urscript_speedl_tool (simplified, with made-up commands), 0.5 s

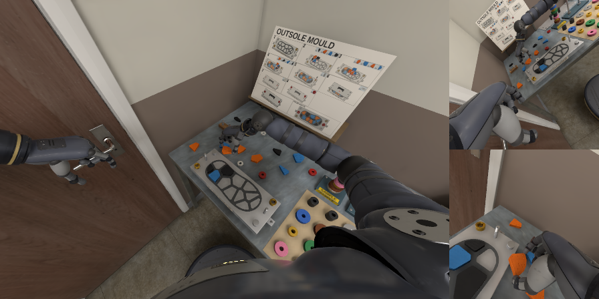R 14 553 441, -14 98 -14, -76 -2 65, 32, tips 15 14 124, 15 78 125, 7 44 64, -10 41 58, -22 41 52. L -340 367 208, 0 100 0, -77 0 -64, 40, tips 15 -9 124, 15 -85 125, 6 -43 74, -10 -40 66, -22 -39 60. Base. Head -14 52. Camera 630, 0 79 61, 100 0 0

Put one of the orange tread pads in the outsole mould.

right: speedl(in_tool([0.106, -0.006, 0.029, 0.22, 0.01, -1.08]), a=5)
right: rq_move(209)
right: set_thumb([0.000, 0.000, 0.000])
right: set_index([0.000, 0.000, 0.000])
right: set_middle([0.000, 0.000, 0.000])
right: set_ring([0.000, 0.000, 0.000])
right: set_little([0.000, 0.000, 0.000])
left: speedl(in_tool([0.000, 0.000, 0.000, 0.00, 0.00, 0.00]), a=5)
left: rq_move(147)
left: set_thumb([0.000, 0.000, 0.000])
left: set_index([0.000, 0.000, 0.000])
left: set_middle([0.000, 0.000, 0.000])
left: set_ring([0.000, 0.000, 0.000])
left: set_little([0.000, 0.000, 0.000])
set_base([0.000, 0.000, 0.000])
set_head([0.00, 0.00])
